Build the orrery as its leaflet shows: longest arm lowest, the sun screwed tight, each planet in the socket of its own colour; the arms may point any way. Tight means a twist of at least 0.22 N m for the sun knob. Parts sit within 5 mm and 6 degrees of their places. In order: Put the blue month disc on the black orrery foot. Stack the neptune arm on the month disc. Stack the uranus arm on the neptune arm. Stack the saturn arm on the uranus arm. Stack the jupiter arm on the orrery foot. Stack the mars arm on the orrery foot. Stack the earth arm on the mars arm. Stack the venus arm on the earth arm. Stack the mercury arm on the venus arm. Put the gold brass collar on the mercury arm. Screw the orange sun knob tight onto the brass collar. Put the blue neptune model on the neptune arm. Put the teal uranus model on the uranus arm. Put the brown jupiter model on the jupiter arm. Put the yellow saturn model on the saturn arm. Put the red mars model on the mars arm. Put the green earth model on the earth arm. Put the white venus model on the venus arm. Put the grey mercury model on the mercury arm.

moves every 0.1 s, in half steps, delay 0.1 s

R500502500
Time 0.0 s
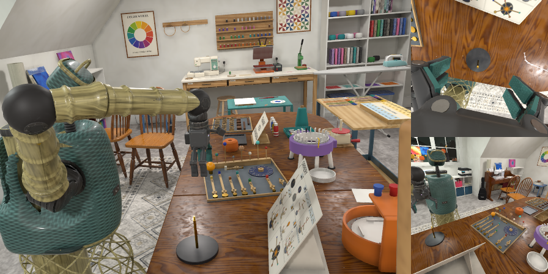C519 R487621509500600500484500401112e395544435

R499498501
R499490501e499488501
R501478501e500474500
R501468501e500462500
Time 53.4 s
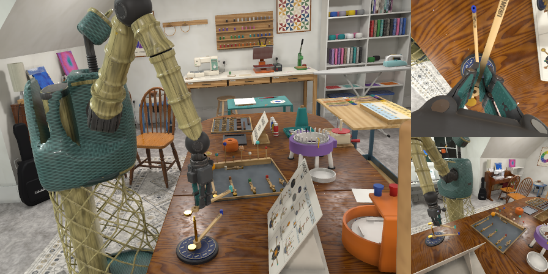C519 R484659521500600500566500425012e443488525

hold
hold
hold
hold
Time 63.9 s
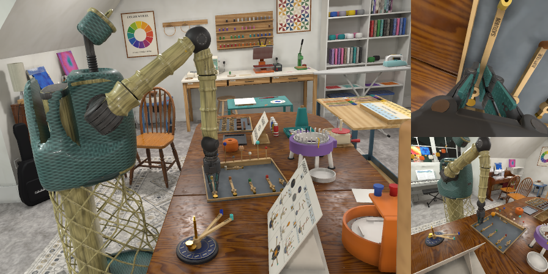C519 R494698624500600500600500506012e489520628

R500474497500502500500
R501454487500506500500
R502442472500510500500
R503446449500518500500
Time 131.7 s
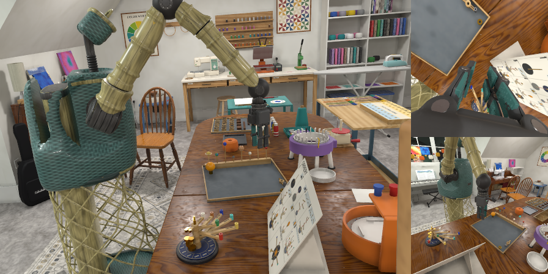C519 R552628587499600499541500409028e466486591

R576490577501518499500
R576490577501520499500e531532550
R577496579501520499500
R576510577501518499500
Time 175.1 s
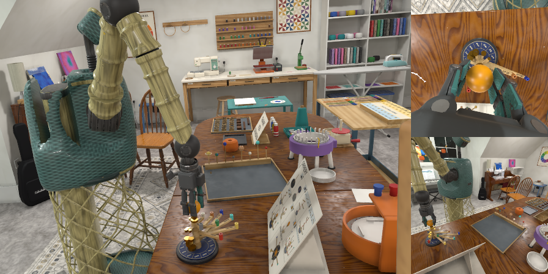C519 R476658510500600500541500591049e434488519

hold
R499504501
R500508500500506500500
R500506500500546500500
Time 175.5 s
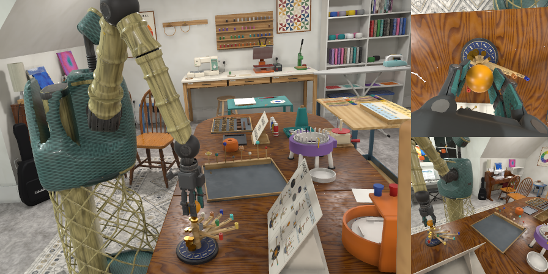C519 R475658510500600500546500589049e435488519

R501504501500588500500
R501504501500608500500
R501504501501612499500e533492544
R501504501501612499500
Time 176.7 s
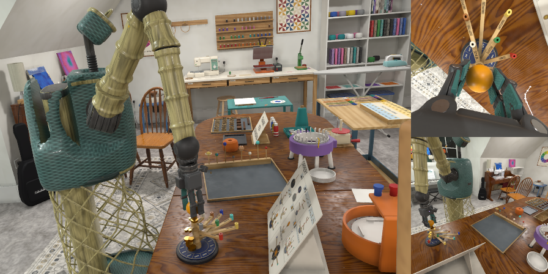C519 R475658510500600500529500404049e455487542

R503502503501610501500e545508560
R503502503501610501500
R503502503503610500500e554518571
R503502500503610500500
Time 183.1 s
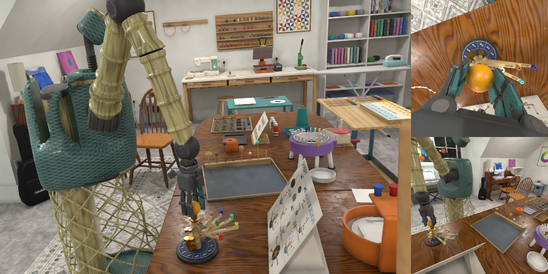C519 R475659510500600500577500564050e440487524

R500500503500612500500e533492547
R500500503500612500500
R500500503500610500500
R500500503500610500500
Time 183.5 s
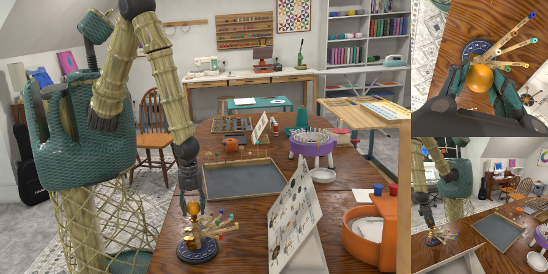C519 R475659510500600500599500485050e447487532

R503500503500610500500e532496545
R503500503500610500500
R503500503500610500500
R503500503501610501500e535500554
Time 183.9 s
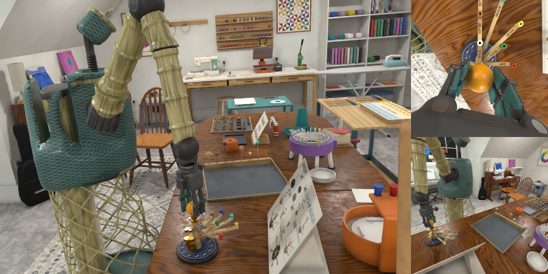C519 R475659510500600500555500416050e454487540

R503500503501610501500
R504500501501610501500
R504500501503610500500e547510564
R504500501501610499500
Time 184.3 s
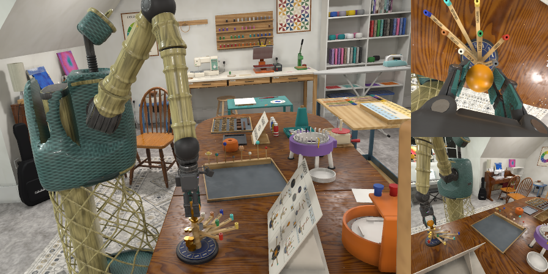C519 R475659510500600500465500406050e463489551

R504500501501610499500
R504500501503610500500
R503500500503610500500e563536588
R503500500500610500500
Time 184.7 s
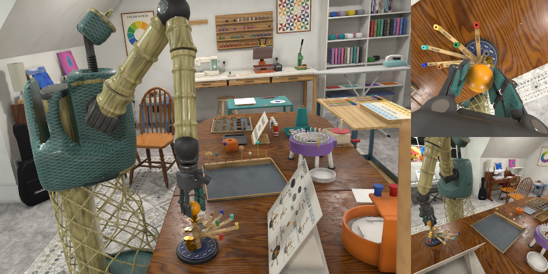C519 R475659510500600501411500454050e475495566

R503500500500610500500
R503500500500610500500e553546578
R501500499501610501500
R503500500500610503500
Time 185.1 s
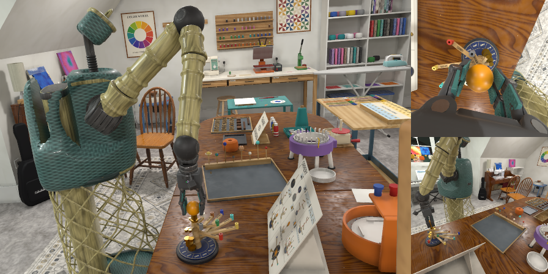C519 R475659510501600500406501535049e486504580

R501500499500608503500e537546563
R501500499501606501500
R501500501501604501500e529542548
R500500500501604501500
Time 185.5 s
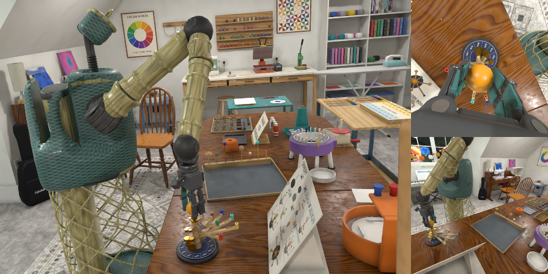C519 R475659510501600499461501592049e493513591

R500500500503586503500e520530532
R500500500501544501500
hold
R500500500503500500500
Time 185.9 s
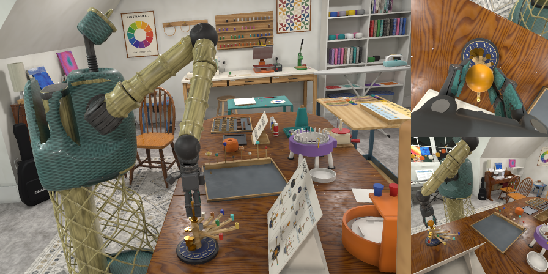C519 R475659510500600499500501600049e495518595

hold
hold
R500500500503498500512
hold
hold
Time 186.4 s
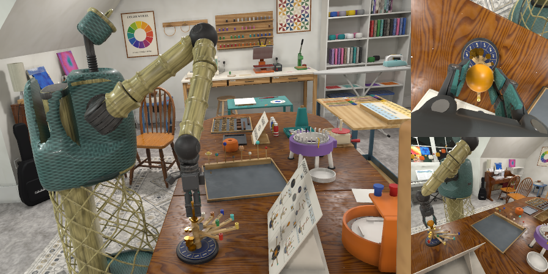C519 R476659510500600500499500600062e495518594

hold
R499500501500480500500
R499500501500440500500e487480491
R499502501500408500500
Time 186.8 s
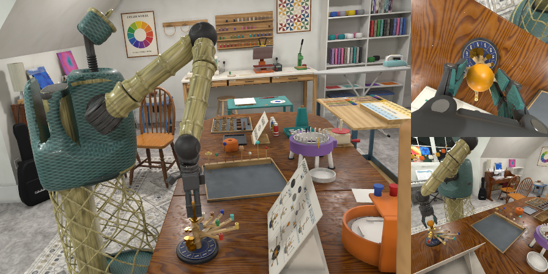C519 R476658510500600500479500598062e494516593

R500502500500396500500e476464470
R500500500499394499500
R499502501499394499500e470460465
R499500501499394501500
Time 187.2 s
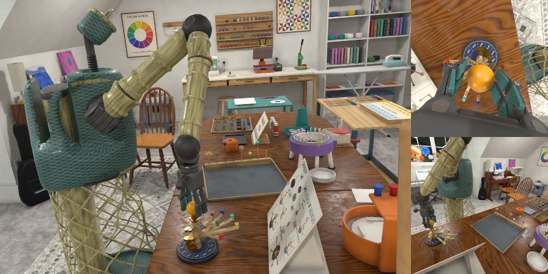C519 R476659510501600500415500553062e488507584

R500500500499392501500
R500502500500390500500e455452445
R497502500499390499500
R499502501499390499500e448456441
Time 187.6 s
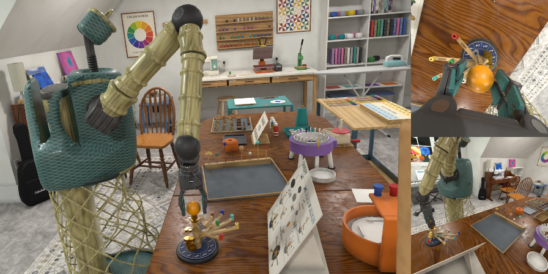C519 R475659510500600500407500464062e479498571

R499500501500392500500
R501500501499390501500
R500502500497390500500
R497502500500390500500
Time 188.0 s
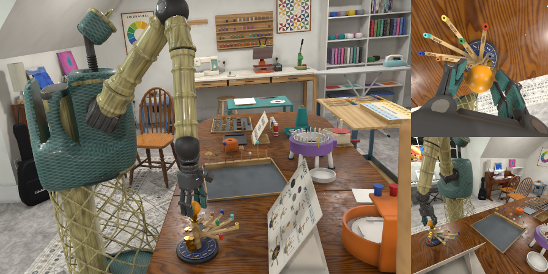C519 R476659510500600500455500411062e467490556

R499500501500390500500e452480448
R501500501499392499500
R500502503500392500500
R497502500499390501500
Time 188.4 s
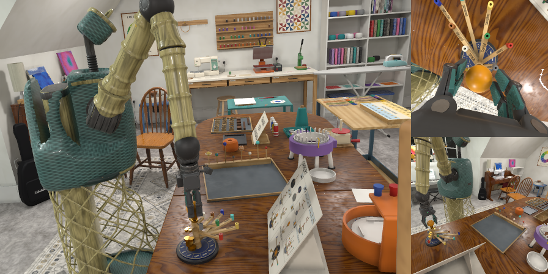C519 R476659510500600500536500407062e457487544

R499502499497390500500
R501502501499392499500e466492469
R500502503500392500500
R499500501500392500500
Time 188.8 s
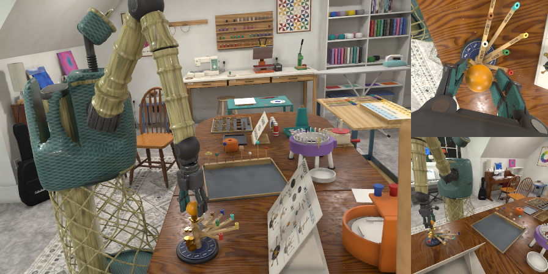C519 R476659510500600500594500465062e450487536

R500500500500390500500
R497502500499390499500
R500502500499392499500e470498473
R499502501499392501500
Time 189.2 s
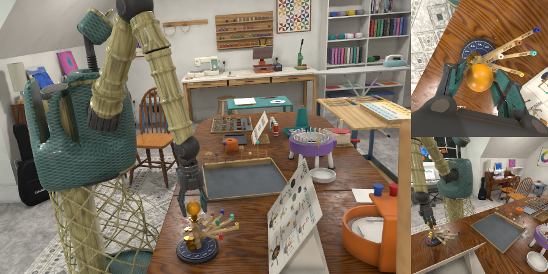C519 R475659510501600500589499546062e443487527

R501500501499390501500
R499502501500402500500
R497502500499442499500
hold
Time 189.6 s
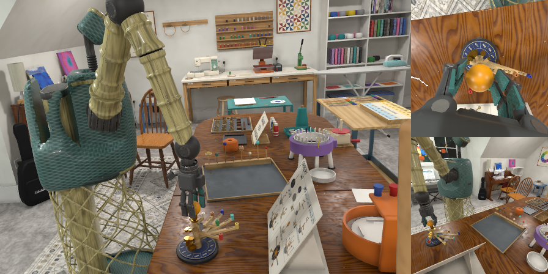C519 R475659510500600500541500591062e437488521

R502500504500498500500
R501500501500502500480
R499502499500502500500
hold
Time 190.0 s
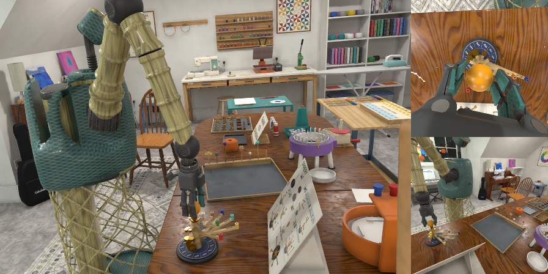C519 R475658510500600500540500591051e437488521

hold
R500502500500510500500
R500502500500550500500
R500502500500592500500
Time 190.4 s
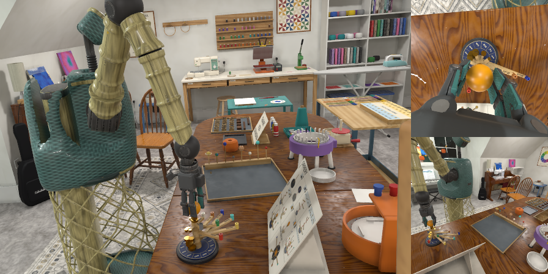C519 R476658510500600500554500584050e439487523

R500502500500610500500
R500502500500612500500e532492542
R500502500500610500500
R500502500500610500500e529494540
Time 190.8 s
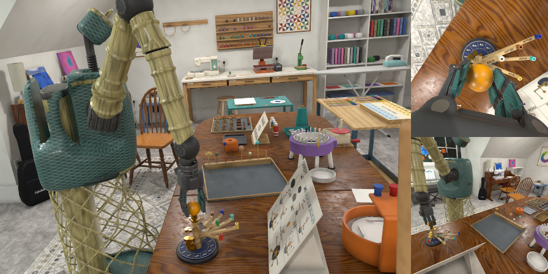C519 R475659510500600500600500506050e446486530

R500502500500610500500
R501502501500610500500e529498543
R501502501500608500500
R501502501500608500500e533500547
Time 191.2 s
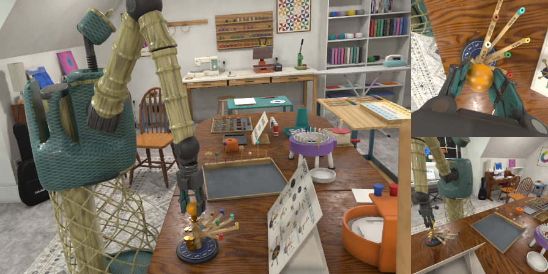C519 R475659510500600500578500437050e452487538

R501502501500610500500
R503502500501610501500e539504555
R503502500501610501500
R503502500501610501500e548512566
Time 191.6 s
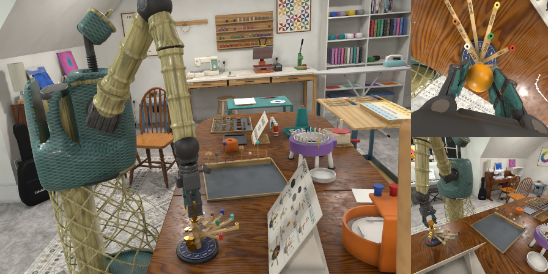C519 R475659510500600500505500400050e460488548

R503500500501608501500e554516571
R503500500503608500500e557522577
R503500500501610499500
R503500500500610500500
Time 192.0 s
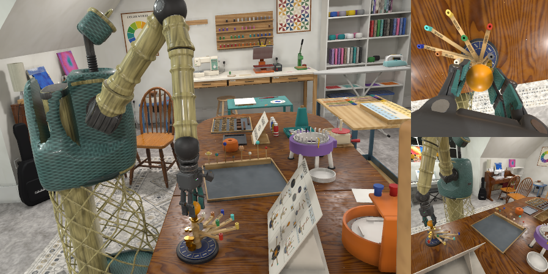C519 R475659510500600500429500429050e472493562

R501500499500610500500e559540584
R501500499500608500500
R501500499500608500500e552546577
R501500499501610501500
